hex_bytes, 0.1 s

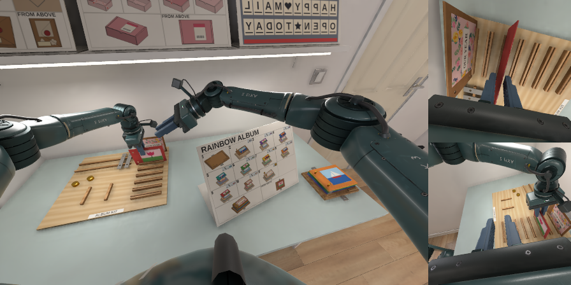R -171 257 375, -85 48 -20, -23 1 97, 21. L -338 458 500, -1 100 6, 21 6 -98, 16. Base. Head 4 39. Camera 557, 0 63 78, 100 0 0

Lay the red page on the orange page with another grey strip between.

800800800800800800D027FF7FF804800800800FFF800800800800800
